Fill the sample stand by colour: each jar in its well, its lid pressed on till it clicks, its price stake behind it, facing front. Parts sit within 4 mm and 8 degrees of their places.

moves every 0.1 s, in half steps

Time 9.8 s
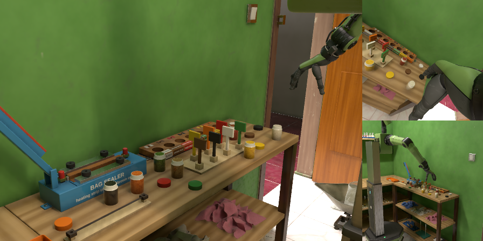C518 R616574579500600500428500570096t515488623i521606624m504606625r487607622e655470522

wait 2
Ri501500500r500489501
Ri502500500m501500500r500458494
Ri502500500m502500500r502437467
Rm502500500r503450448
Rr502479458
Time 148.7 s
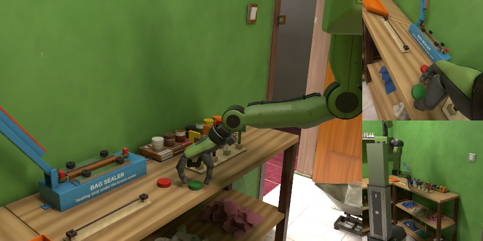C518 R510625492500600500402500519048t515515624i524578625m506579626r490540566e603557474

R498516502t500505500i500495500m500494500
R500508500t500504500i500495500m500494500
Rt500504500i500495500m500494500
Rt500499500i500495500m500499500
Rt500504499i500499500m500498499
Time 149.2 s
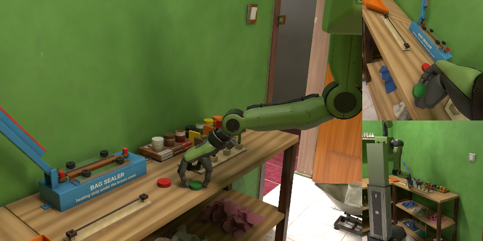C518 R510627492500600500402500519038t515518625i524571626m506571626r490540566e602557474

Rt501509498i499498499m500497498r500500498
Rt501514498i499497499m500495498r500500497
R498498500t501512498i499495499r500500497
R497482504501498496500m500494499r500500497
R494462509504494490500i499494499r500500497
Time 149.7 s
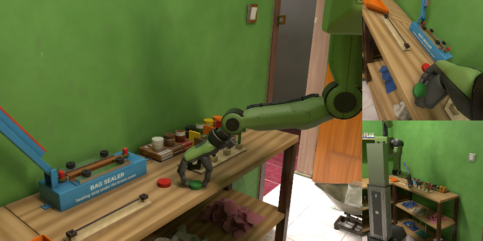C518 R510626492501600500402501519036t515521624i524572625m506572625r490540562e602557474

R493440519507486483500r500500497
R491424527510480477500
R495410538514478478500m500494498r500501497
R500406545517478485500
R498420557520484499500
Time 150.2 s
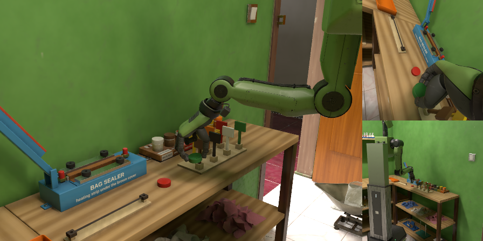C518 R509606501516598512401516503036t515521624i523572625m506571625r490541558e596557480

R492440568524492516500t500511498r500501498
R488462571520504528500
R486474569513512533500
R489484565506518534500
R493490566500520533500
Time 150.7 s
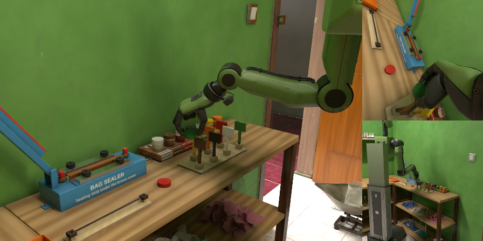C518 R505595519495596527401492509036t515521624i523572625m506571625r490542556e603556492

R501494567493524527500
R506494572488528524500
R511498575486528522500
R517498578484528520500
R526498584483530517500
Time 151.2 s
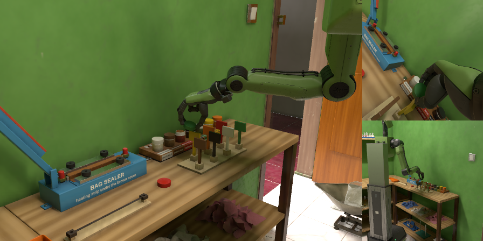C518 R507594537479596520410473534036t515521624i523572625m506571625r490542556e612552508

R533498589481532517500
R542496595481532515500
R550494600484530511500
R556494601486526510500
R558496599488522508500
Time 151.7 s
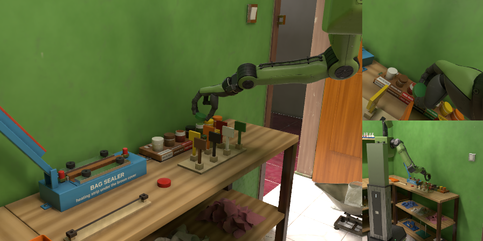C518 R517594559472595512424471559036t515521624i523572625m506571625r490542556e622539528

R556504599491522503500
R548514598496524499500
R524522585497528495500
R500526571497534493500
R482530556493538491500
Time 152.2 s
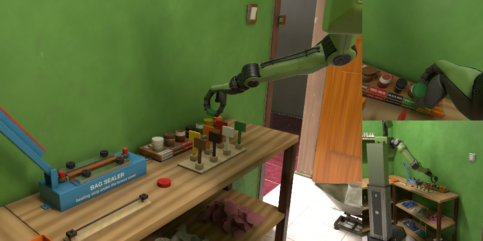C518 R529597583474596513440474576036t515521624i523572625m506571625r490542556e620533536

R472530544492538490500
R466528535490536488500
R465526528486534485500
R465526524485530483500
R470526523483526481500
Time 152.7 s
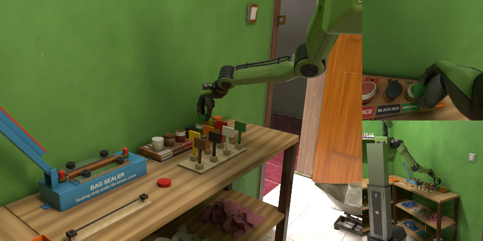C518 R521606593490599508469489594036t515521624i523572625m506571625r490542556e596540531

R478520521487520483500
R487514514490512488500
R497506508495506493500
hold
hold
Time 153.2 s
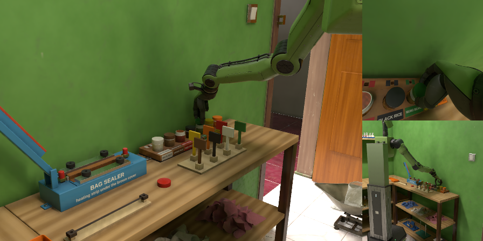C518 R518610596500600500478500598036t515521624i523572625m506571625r490542556e581539531

hold
R500500500500500500500
hold
R500502500
R500510500500496500500
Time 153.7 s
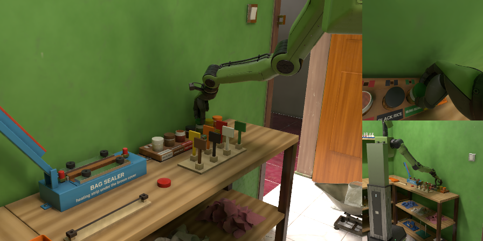C518 R518610596500600500478500598036t515521624i523572625m506571625r490542556e581539531

R500516500500494500500t499506499i500497499m500497499
R500518500500494500500t500499500i500499500m500499500
R500512500t500499500i500502500m500501500
Rt501498500i500503500m500503500
Rt500497500i500504500m500504500
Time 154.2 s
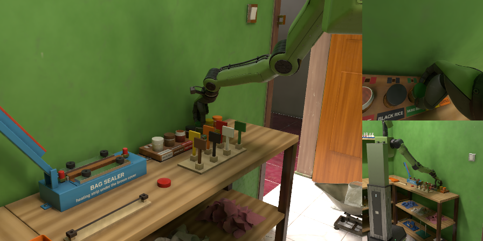C518 R518613596500600500475500597041t515518624i524574625m506574626r490542556e580539531

Rt500497500i500503500
Rt500499500i500502500m500503500r500499503
Rr500499505
Ri500501500r500498508
R500486498500504500500r500499506
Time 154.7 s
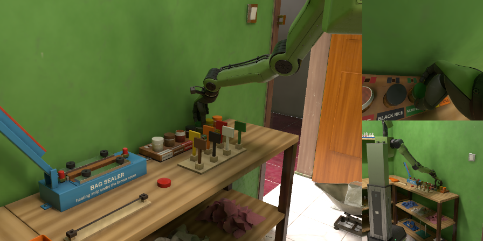C518 R518613596500600500475500597046t515516624i524577625m506577626r490541561e580539531

R499474496500506500500r500500504
R503476482r500500502
R507488469500500500500
R510502465500496500500r500500501
R507510471500494500500
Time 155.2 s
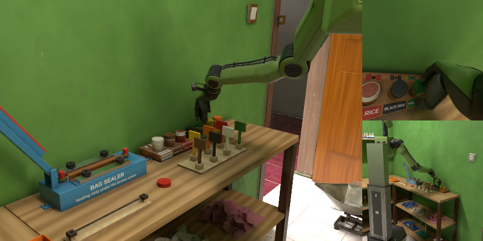C518 R519609591500600500476500597046t515516624i524577625m506577626r490540565e587541530

R503518482500492500500
R501520494500494500500
R502526498498494498500
R503534496498494498500
R503536496
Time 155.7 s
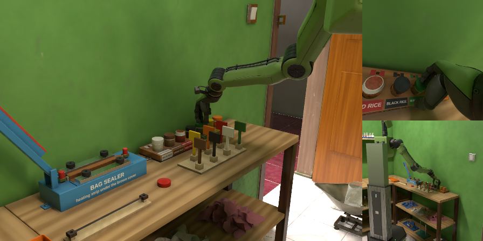C518 R520611590499600502470498595045t515516624i523576625m506576624r490540566e588541529

Rm501502501
Ri501502501m501503502
Rm501504502
R501530494
R501512494495506495500m500505502
R498492489495510495500t500498500i500505501m500508502
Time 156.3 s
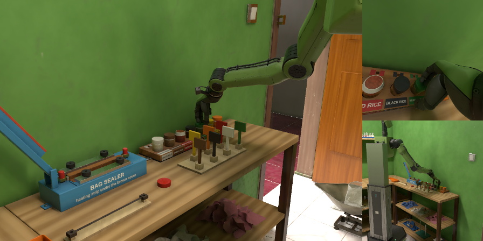C518 R520611590498600502470497595045t515516624i524576625m507576624r490540566e589542529

R488478465497500495500i500504501m500507502
R473466434499484496500i500502500m500503500
R467460409500472498500i500499500m500498499
R460456404502466500500m500497499
R458460401502464500500
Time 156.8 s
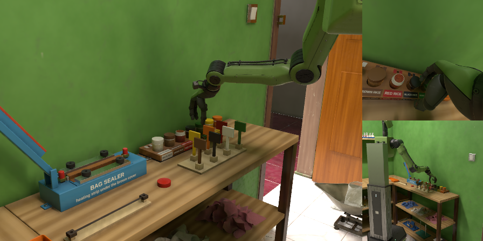C518 R514602573501600501457499590051t515515624i524580626m507581626r490540566e594545524

R460462402502462498500m500499500
R467468399500462498500
R472476394500462498500
R472490390498462500500
R468502389498462502500
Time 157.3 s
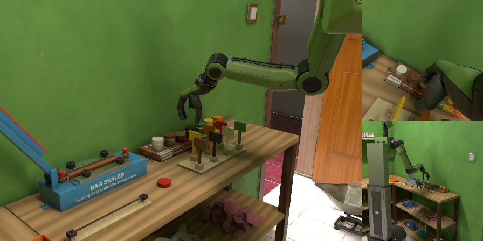C518 R506595547501600503428499570050t515514624i524579626m507580626r490540566e595551513

R460518394498462502500
R452530400498464502500
R449542406500464502500
R455554409502462500500
R462562412502464498500
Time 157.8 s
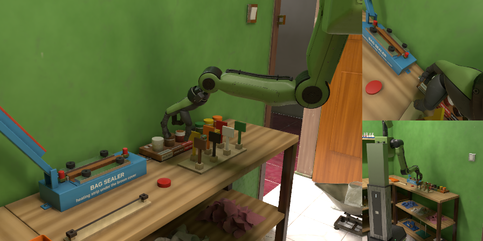C518 R494603521500600502409499541050t515514624i524579626m507580626r490540566e589556495

R469564411500468498500
R473560410498474498500
R475552410496478499500
R478538425496482501500
R485524445498488502500
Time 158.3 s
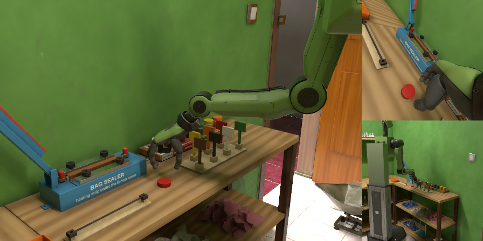C518 R487618499500600501402500519050t515514624i524579626m507580626r490540566e581556481

R493512470
hold
R500500498
hold
R500502498
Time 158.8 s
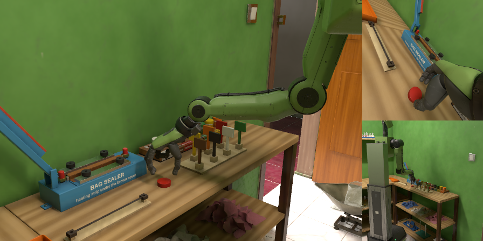C518 R486619496500600500401500516050t515514624i524579626m507580626r490540566e580556479

R500514500
R500526500
R500532500
R500530500t500504500i500495500m500495500
R500524500t500505500i500494500
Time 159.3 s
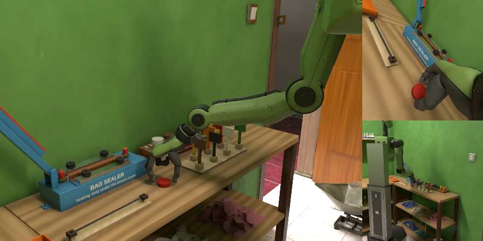C518 R486626495500600500401500516046t515516624i524577626m507577626r490540566e579555479

R500516500i500494499m500494499
R500508500t500504500i500493499m500494499
Rt500504500i500494500m500495500
Rt500499500i499500500m500499500
Rt501504500i499500500
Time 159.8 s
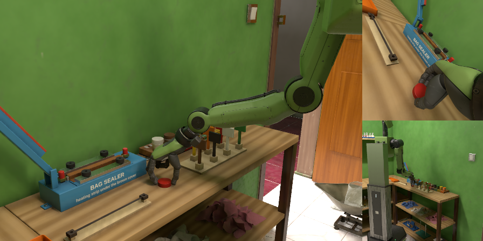C518 R486627496500600500401500516038t515518625i524571626m507572625r490540566e578555480

Rt501509499i499498499m500498499r500500498
Rt501513498i500495499m500496499r500500497
R500498502498502500500t501511498
R500488510498504500500t500511498i500493499m499493499r500500497
R500474524498508500500r500500497
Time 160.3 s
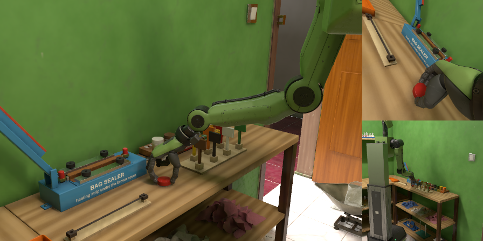C518 R486627496500600500402500518036t515521624i524572625m506572625r490540562e578555480

R503464551496516497500i499493499
R505458576496524497500m500494498r500500497
R507458590498528500500
R508464595500528502500t501512498r500501497
R509466599502528502500
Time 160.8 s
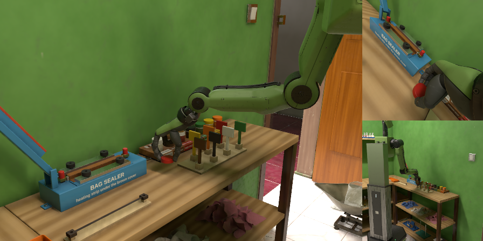C518 R488616518500600498408501540036t515520624i524571625m506571625r490541558e581555491

R512466597502528500500
R513468600502528498500r500501499
R513470600502528498500
R517474600502528500500
R519478601504528501500
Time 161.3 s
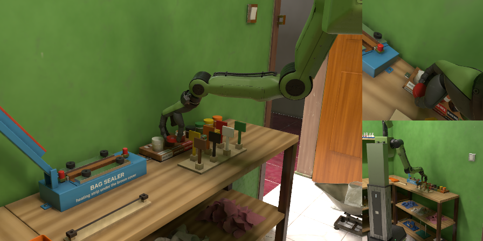C518 R492608544500600499422500562036t515520624i524571625m506571625r490542556e581552506

R519484601504528501500
R519488601502528498500
R519500599502528498500
R518510593500526500500
R518516572500522500500
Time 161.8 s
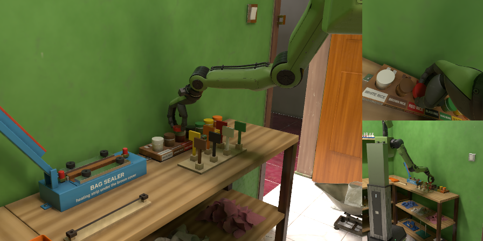C518 R496608569500600500440500580036t515520624i524571625m506571625r490542556e578546518

R514516547498516500500r499501499
R508508524
hold
hold
R502500500
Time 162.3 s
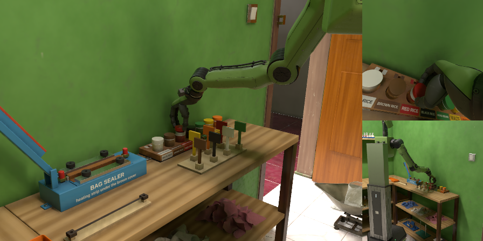C518 R498610573500600500444500583036t515520624i524571625m506571625r489543555e576544521

hold
R500506500
R498512500500498500500t500509499i499495499m500496499
R498516500500496500500t500503500i500498500m500499500
R500516500t500499500i500501500m500501500
